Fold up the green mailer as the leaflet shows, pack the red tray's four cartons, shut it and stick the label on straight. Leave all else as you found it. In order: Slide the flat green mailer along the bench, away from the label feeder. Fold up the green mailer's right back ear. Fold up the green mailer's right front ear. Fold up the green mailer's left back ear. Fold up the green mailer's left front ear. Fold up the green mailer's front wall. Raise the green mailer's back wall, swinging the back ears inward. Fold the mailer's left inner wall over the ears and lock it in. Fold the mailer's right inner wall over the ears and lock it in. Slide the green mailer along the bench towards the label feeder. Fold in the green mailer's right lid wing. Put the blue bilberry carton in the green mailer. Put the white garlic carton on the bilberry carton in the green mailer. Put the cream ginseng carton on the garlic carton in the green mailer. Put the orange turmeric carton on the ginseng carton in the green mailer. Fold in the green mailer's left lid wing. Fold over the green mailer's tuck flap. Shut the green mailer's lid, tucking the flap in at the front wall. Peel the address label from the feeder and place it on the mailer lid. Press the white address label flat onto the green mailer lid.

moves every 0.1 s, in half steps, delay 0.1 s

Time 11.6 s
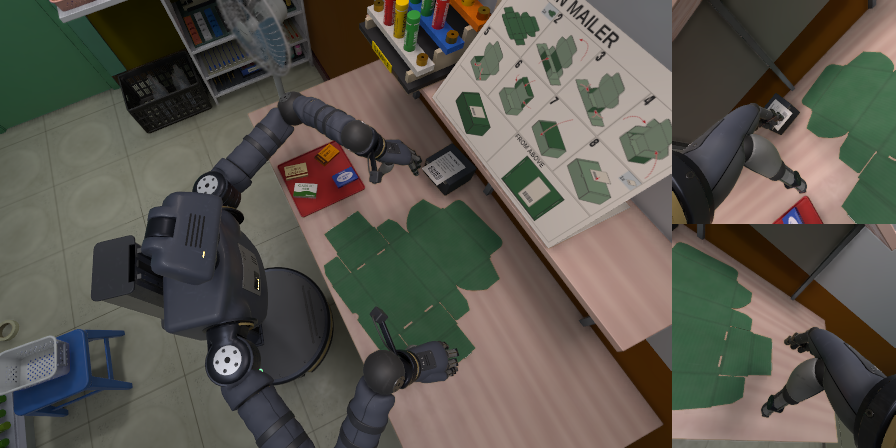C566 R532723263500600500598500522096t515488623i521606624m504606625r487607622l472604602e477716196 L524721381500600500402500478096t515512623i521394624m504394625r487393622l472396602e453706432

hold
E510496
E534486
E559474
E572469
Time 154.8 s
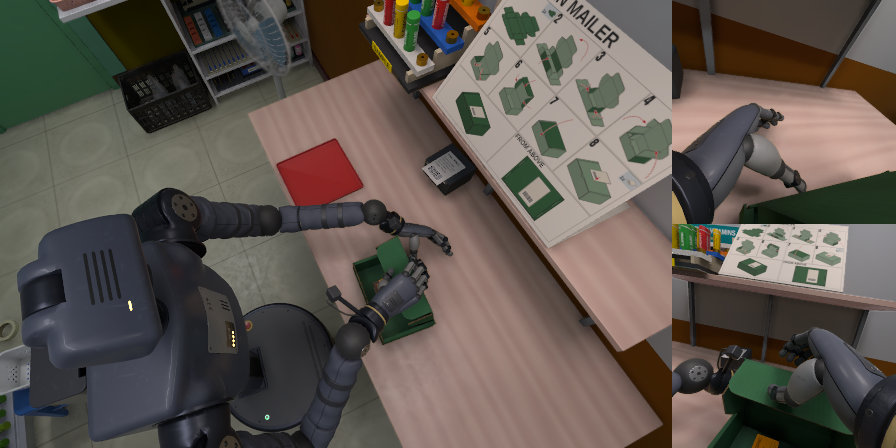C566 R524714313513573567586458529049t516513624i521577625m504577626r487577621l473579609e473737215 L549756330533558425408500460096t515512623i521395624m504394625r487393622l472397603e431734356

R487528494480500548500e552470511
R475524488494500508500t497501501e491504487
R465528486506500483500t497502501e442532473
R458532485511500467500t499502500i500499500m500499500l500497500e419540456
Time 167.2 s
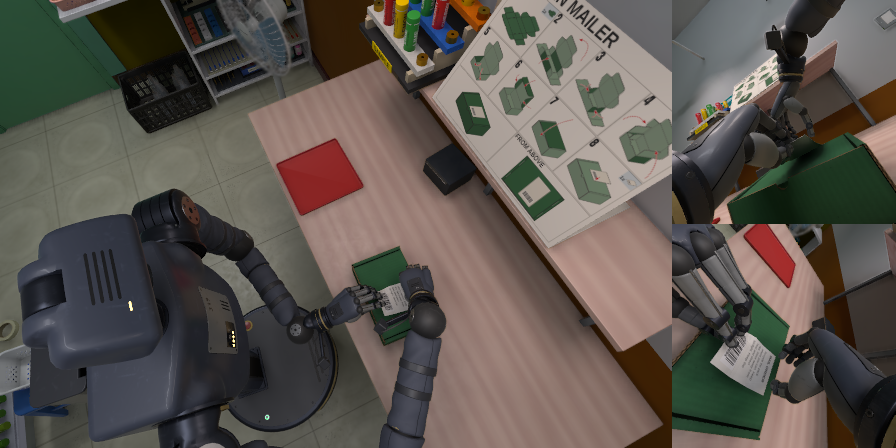C566 R533741306523597506475500597036t515522624i521572625m504573625r488573622l472575609e506703206 L509741298586541532464591481000t515459624i522450625m504448626r488453620l473451610e408744341

R494510495500498500500 L497510497t502486495i497512495m501507497r500499501
R492518494 L500516500
R493522497 L499518502
R496526500 L500516500
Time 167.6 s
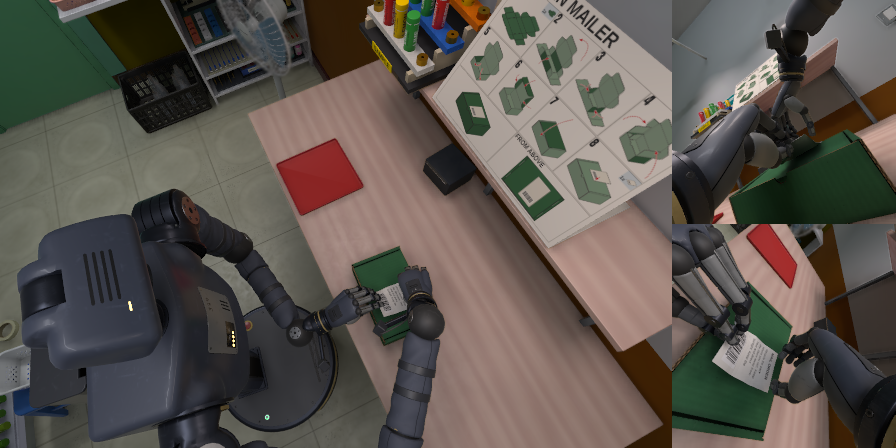C566 R532744305523597506474500597036t515522624i521572625m504573625r488573622l472575609e505704205 L509744297585541533464591480000t515460624i519449625m504449626r488452621l473451610e408745340

R497528501 L500508500i501511496m500505497r500501499
R498524499
R500514500
R501514498498500499500i500501501
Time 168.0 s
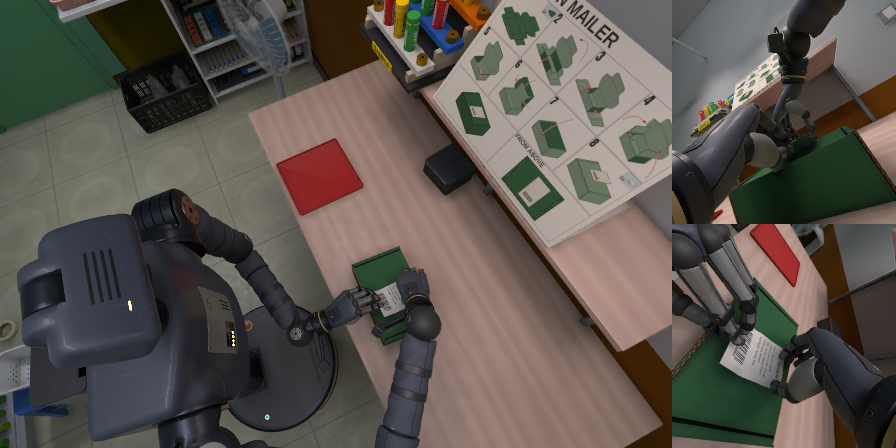C566 R531748305523597507474499596036t515521624i521571625m504573625r488573622l472575609e504706205 L509745297585540533464591480000t516460624i522450626m504450625r488452621l473451610e408744340

hold
Li498511495
Ri501502501
Ri501503501
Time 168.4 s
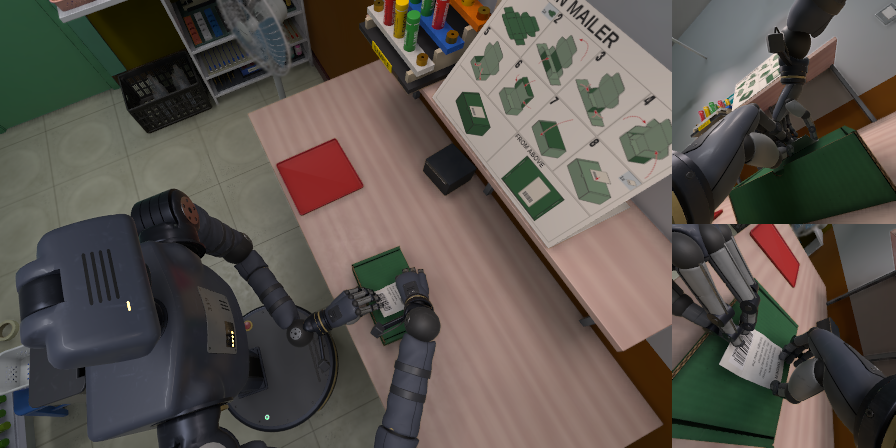C566 R531748305524597508474499596036t515521624i520571625m504573625r488573622l472575609e504706205 L509745297585540533464591480000t516460624i522450626m504450625r488452621l473451610e408745340

L504502502
hold
Ri501504501
Rt501501500
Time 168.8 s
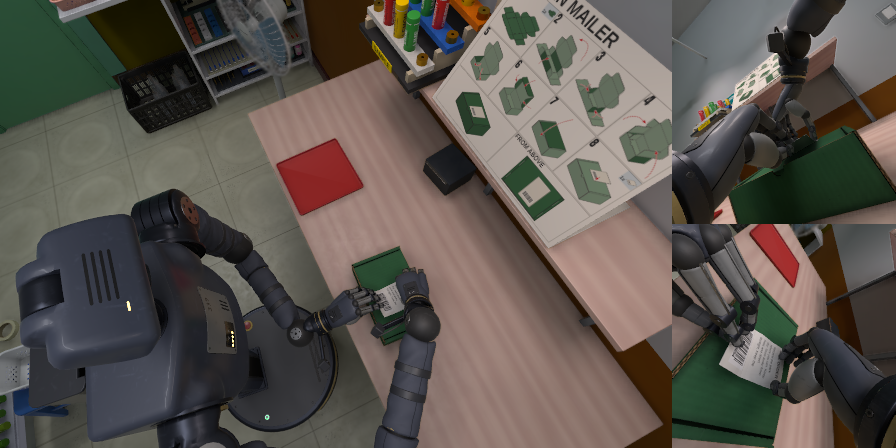C566 R531748305524597508474499596036t515521624i521571625m504573625r488573622l472575609e504706205 L509745297585540533464591480000t516460624i522450625m504450625r487452621l473451610e408745340

hold
R501512498
R503498499i501504501
R505484494
R516480466i501503501
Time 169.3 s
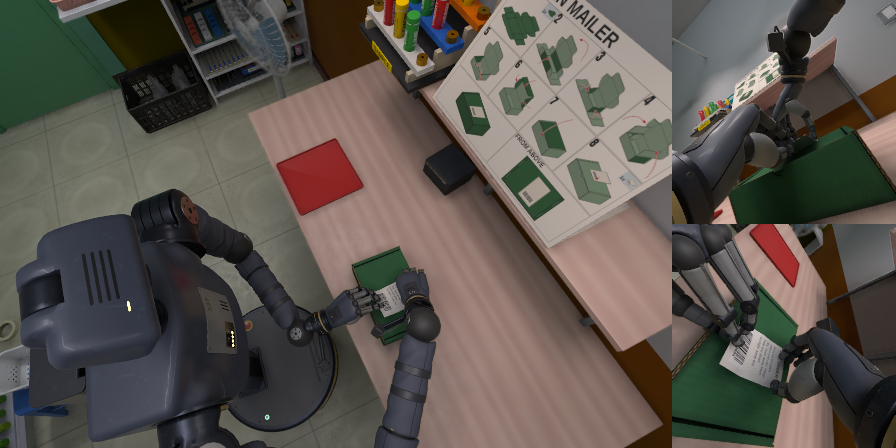C566 R531747305523597507474499597036t515522624i521573626m504573625r488573622l472575609e504706204 L509745297585540533464591480000t516460624i522450625m504450625r487452621l473451610e408745340

R527484431i500499500
R530498412i499497499 Lt500485494i498512495m501504498r501502499
R523510416 L499498497
R515520449 L502494501
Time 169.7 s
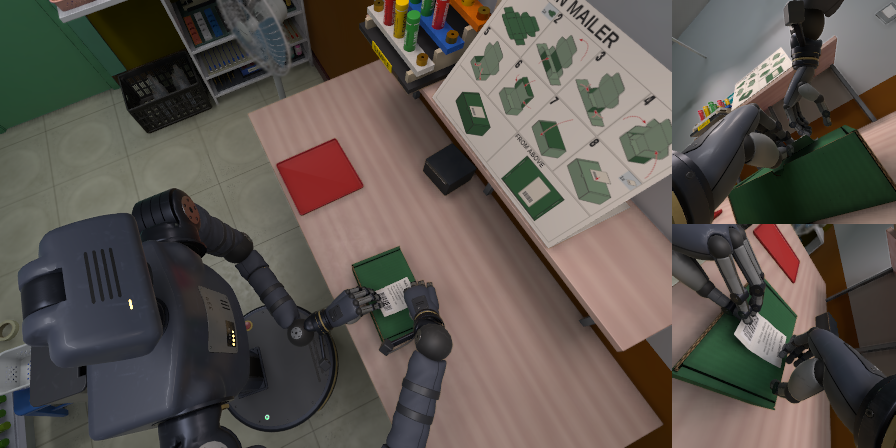C566 R537745290524597506474500597036t516522624i521573626m504573625r488573622l472575609e502703192 L509745297585540533464591480000t516460624i523450625m504450625r488452621l473451610e408745340

R505524485t499500500 L504488502e507498503
R499518502 L507482503e509498504
L509480504t500485495m500503499r500499501e510498502
L511480505
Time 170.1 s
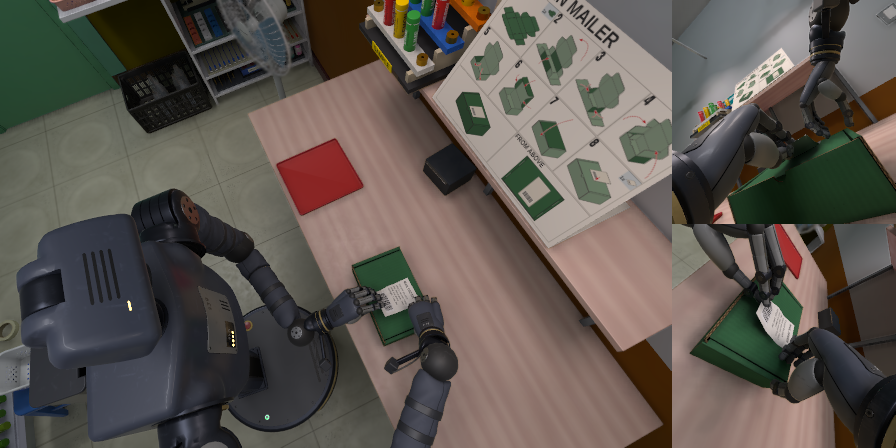C566 R538748287524597507474499596035t515522624i520570624m504573625r488573622l472575609e501704190 L510742298585540533464591480000t516460624i523450625m505449625r488454620l473451610e410744340

Ri501503501 L514480504
Ri501503501 L512480503m500505497
Ri501504501 L509480504
Ri501504502 L505482503
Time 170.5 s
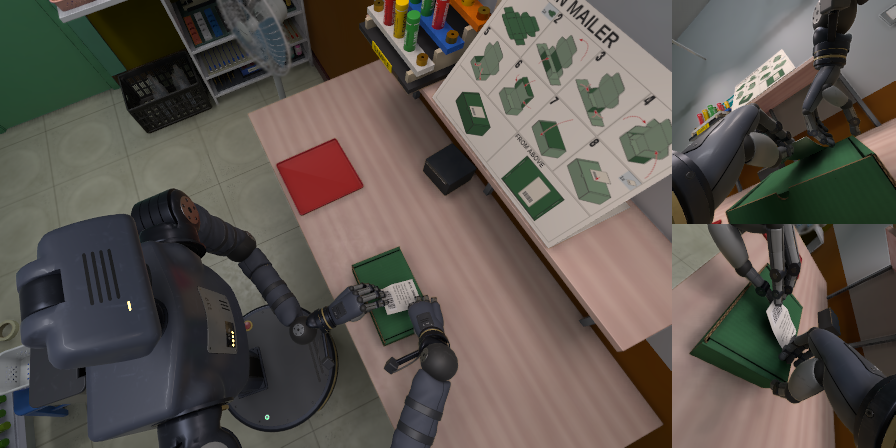C566 R538748287524597507474499596035t515522624i521570625m504573625r488573622l472575609e501704190 L512738298585541533464591480000t515460624i523451625m505448626r488452621l473451610e411744341

L504484502
Ri501505502 L502490501
hold
Ri501506501 L502500501
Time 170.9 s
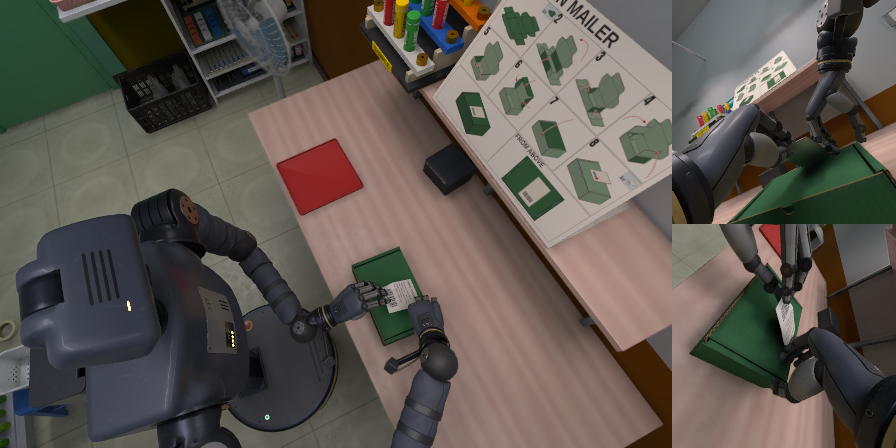C566 R538748286524597508474499596035t515522624i521570626m504573625r488573622l472575609e501704190 L513735298585541533464591480000t515460624i523451625m504448626r488452621l473451610e411744341

Lt502486495m500506497
R500508500 L502500501500498500500
R500490500i501507500 L505500498500494500500
R497472505e512482503 L508502497499492502500
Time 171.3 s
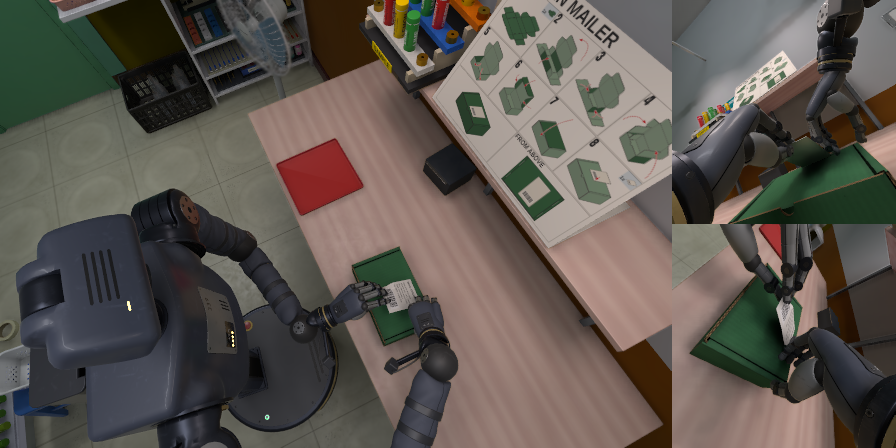C566 R538747286523597507474499596036t515522624i521572626m504573625r488573622l472575609e501703190 L513735299585540534465591480000t516460624i523451625m504448626r488452621l473451610e412744339

R494462532i500501499 L507504499
R488468559i499497500 L502508501500498500500
R483482576i499496500 L494514499
R482494573 L488518497
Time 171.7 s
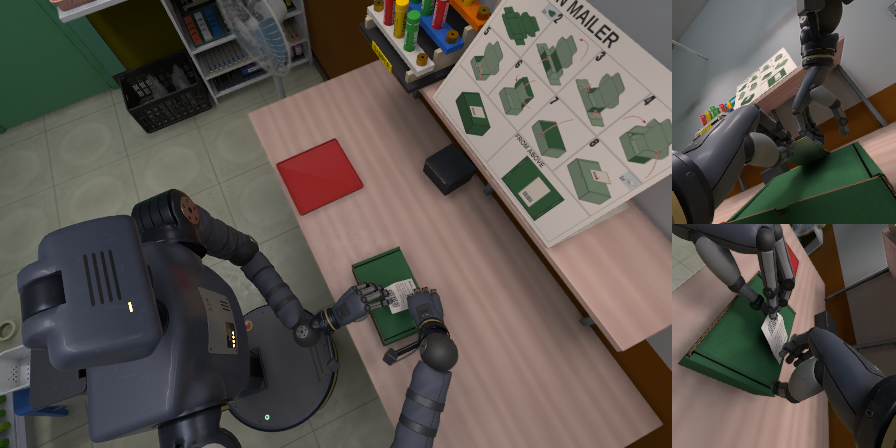C566 R536741294523597506474500597037t515522624i521575626m504573625r488573622l472575609e505701198 L514736298584541537465591479000t516460624i523451625m504448626r488452621l473451610e412744338

R484504554 L487518494
R486510531 L487516494
R490508513 L487514494
R496504505 L491514496
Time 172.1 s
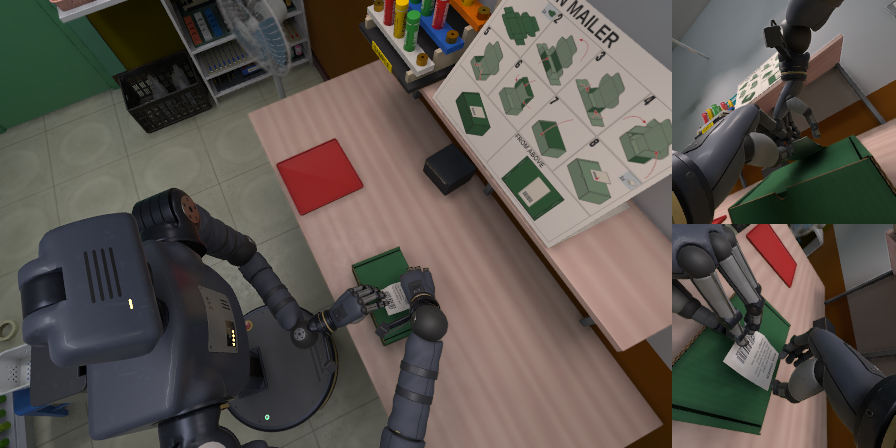C566 R533742305523597506474500596036t515522624i521573626m504573625r488573622l472575609e506703205 L511740297584541536465591478000t516460624i523451625m504448626r488452621l473451610e410745337

L495510497
hold
hold
L500498500
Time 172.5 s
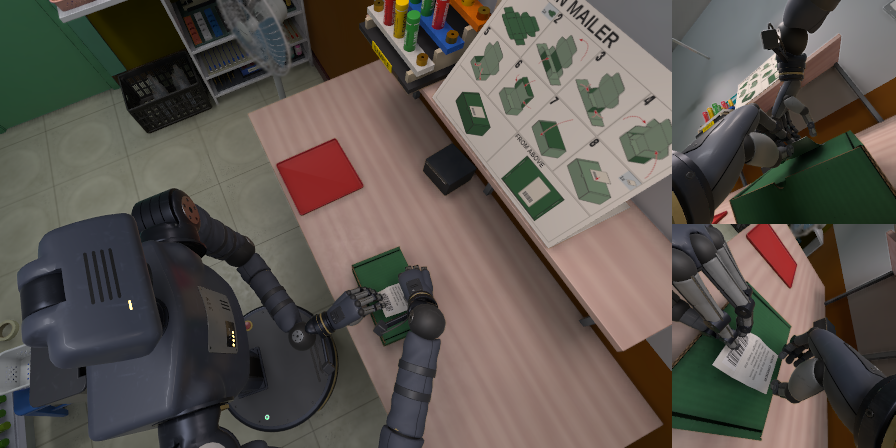C566 R533742305524597506474500596036t515522624i521573626m504573625r488573622l472575609e506703205 L510742297584541536465591478000t516460624i523451625m504448626r488452621l473451610e410745337

hold
hold
hold
hold
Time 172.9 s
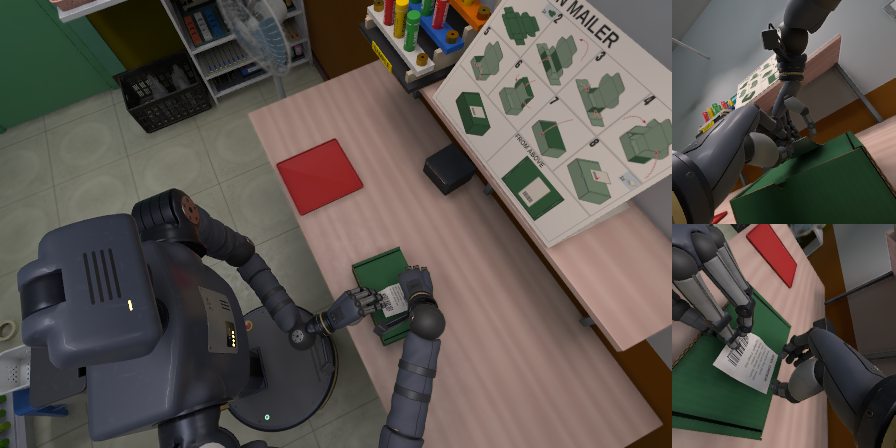C566 R533742305524597506474500596036t515522624i521573626m504573625r488573622l472575609e506703205 L510741297584541536465591478000t516460624i523451625m504448626r488452621l473451610e410745337

hold
R500512500 L497498501
R500522500
R497524501 L499500502
R497520501 Lt503485494m501507496
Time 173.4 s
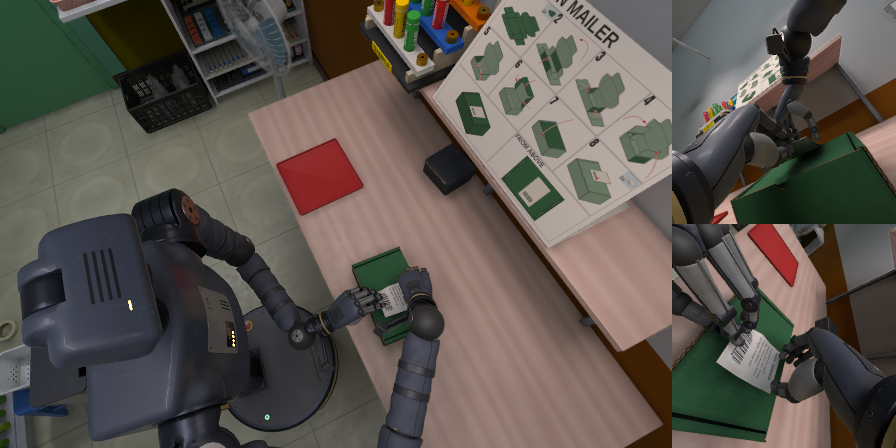C566 R533746305523597506474500597036t515522624i521573626m504573625r488573622l472575609e505705205 L510741297584541536465591478000t516460624i523451625m504448626r488452621l473451610e409745337

R498518499 L500504500
R498518499 L498506499
L496508498i496511495m500506497
R501514498 L496508498
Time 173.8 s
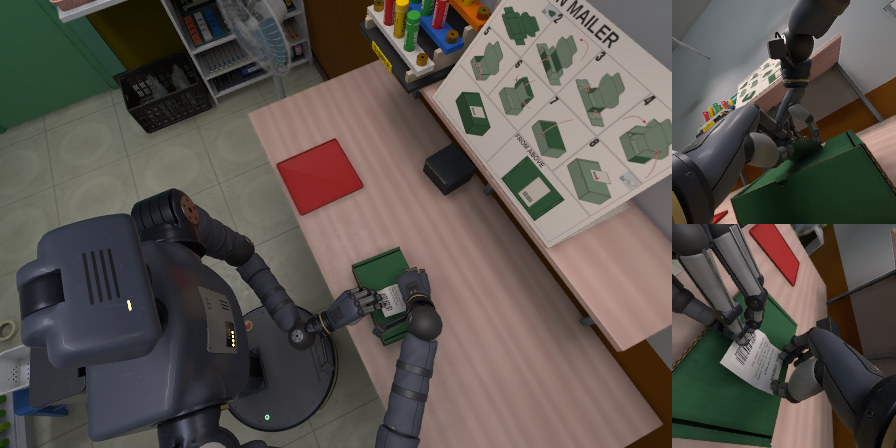C566 R532748305524597507474499596035t515522624i520571625m504573625r488573622l472575609e504706205 L509742297584541536465591478000t516460624i522450625m505449626r488452621l473451610e409745337

Ri501501500
Li500510496
Ri501502501
Rt500499500i501502501
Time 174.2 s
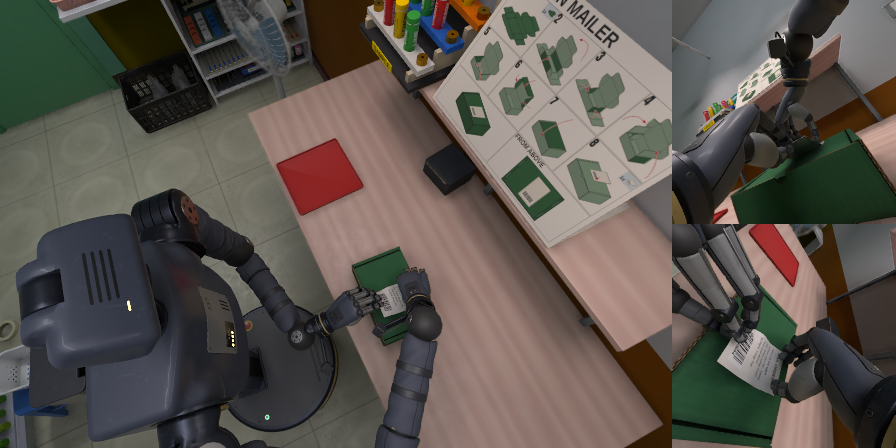C566 R532748305524597508474499596035t515522624i521571625m504573625r488573622l472575609e504706205 L509743297584541536465591478000t516460624i521450625m505449626r488452621l473451610e409745337

Lt502489496i499508497m500504498
Ri501503501 L503502499t500496499i499503499m500502499
Lt500501500i499499500m500499500r500499500l500499500
Lt500502500i500498500m500498500r500497500l500497500
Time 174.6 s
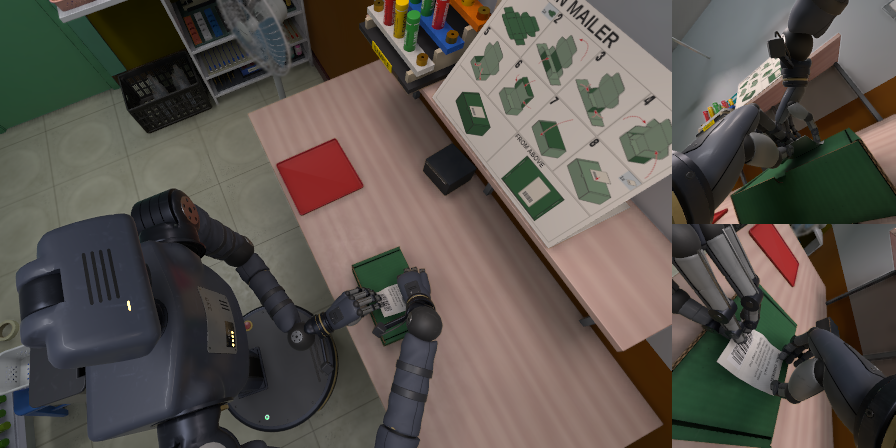C566 R532748305524597508474499596036t515521624i521571625m504573625r488573622l472575609e504706205 L509743297584541536465591478000t515461624i521449626m505448626r488452621l473451610e409745337

Lt500503500i500494501m500497500r500496500l500496500
Ri501504501 Lt500504500i500496500m500495500r500495500l500495500
Lt501509500i500489501m500492500r500489501l500490500
Lt501509500i500493500r500492500l500492500
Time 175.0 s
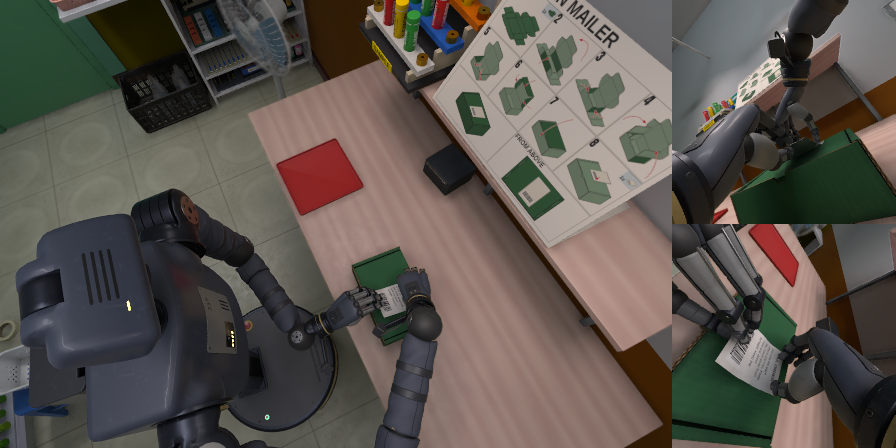C566 R532748305524597508474499596036t515521624i521571625m504573625r488573622l472575609e504706205 L509743297584541536465591478008t514466624i520443626m505442626r488445621l473445610e409745337

Lt501508500i500496499r499493500
Lm499499500l500495500
Ri502505501
Lt501500500
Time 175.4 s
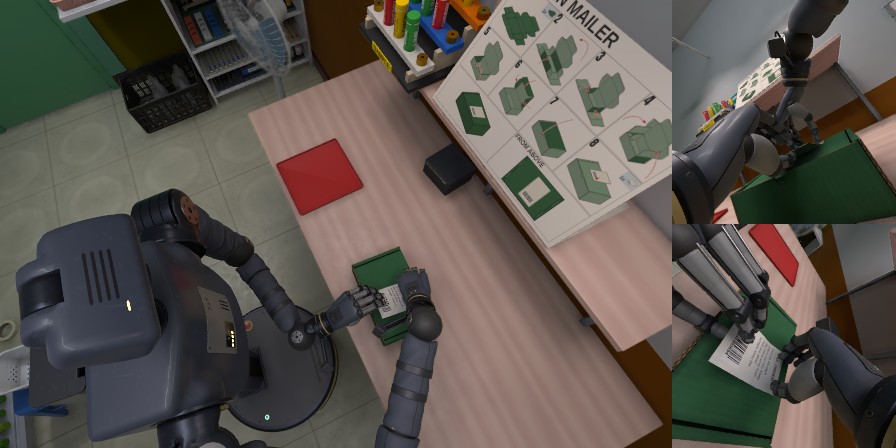C566 R532748305524597508474499596036t515521624i521571625m504573625r488573622l472575609e504706205 L509743297584541536465591478019t515473624i521439625m504439626r487438621l473437610e409745337

L502502501t501499500
Ri501505501 Lt501498500
hold
L498500499t501498500
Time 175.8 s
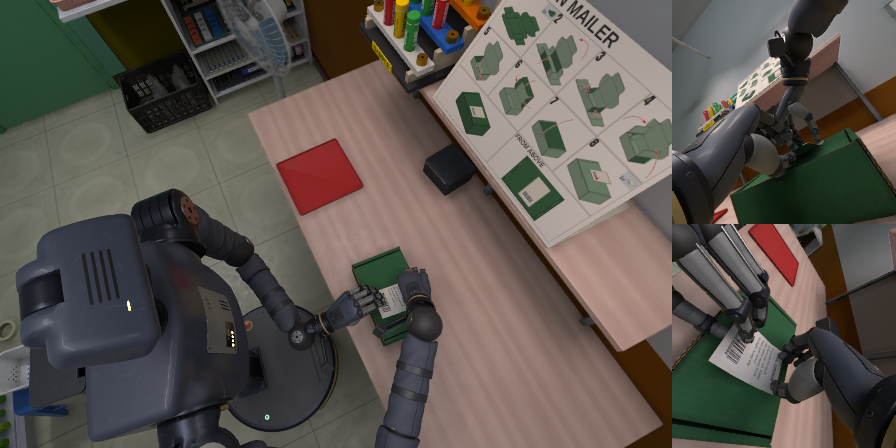C566 R532748305524597508474499597036t515521624i521572625m504573625r488573622l472575609e504706205 L509743297584541536465591479018t515472624i521439625m504439626r487438621l473436610e409745337

Ri501505501 L496500498t501498500
L495500497
L493500497t501498500
Ri501506501 L489500495t501498500
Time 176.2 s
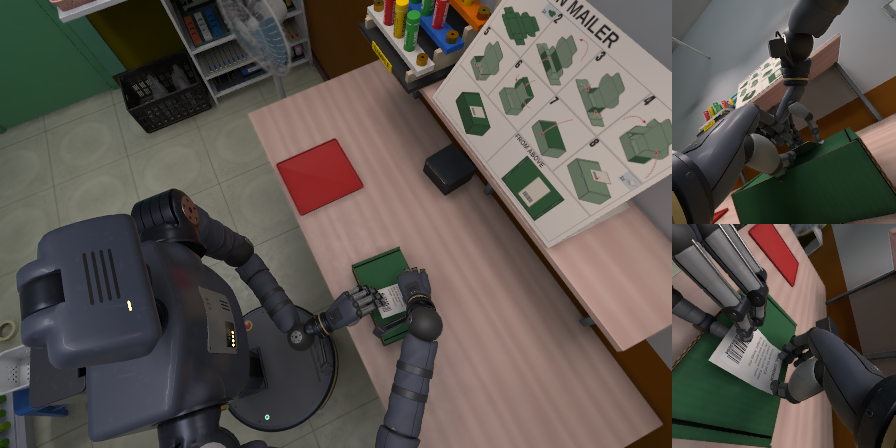C566 R532748305523597508474498596036t515521624i521572625m504573625r488573622l472575609e504706205 L509743297584541537465591479017t515471624i521439625m504439626r487438621l473436610e409745337

L487500494
Ri500506501 L485498493t501497500
L482498492
L477498492t499498500
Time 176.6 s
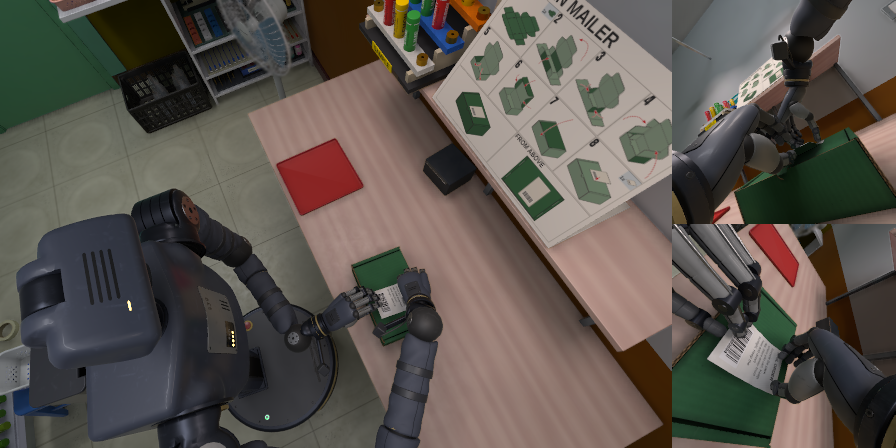C566 R532748305523597508474499596037t515521624i521572625m504573625r488573622l472575609e504706205 L506743295584541536465591479015t516469625i521439625m504439626r487438621l473436610e407745337

L469496496
L444488536
L421482580e434484586
L408478603e424470608
